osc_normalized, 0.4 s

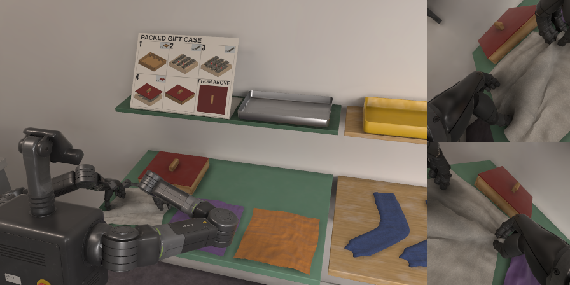R 526 -106 774, 1 0 -100, 99 11 1, 0, tips 16 42 122, 21 56 125, 4 56 124, -12 53 122, -27 54 109. L 506 90 776, 2 0 -100, -99 10 -2, 76, tips 15 -1 125, 21 -92 125, 4 -92 125, -13 -92 122, -28 -94 108. Base. Camera -593 -733 1788, 81 29 -50, 31 -95 -5

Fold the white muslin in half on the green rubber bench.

[0.000, 0.000, 0.000, 0.000, 0.000, 0.000, 1.00, 0.000, 0.000, 0.000, 0.000, 0.000, 0.000, 0.000, 0.000, 0.000, 0.000, 0.000, 0.000, 0.000, 0.000, 0.000, -0.002, 0.001, -0.028, 0.000, 0.000, 0.000, -0.58, 0.000, 0.000, 0.000, 0.000, 0.000, 0.000, 0.000, 0.000, 0.000, 0.000, 0.000, 0.000, 0.000, 0.000, 0.000, 0.000, 0.000, 0.000]
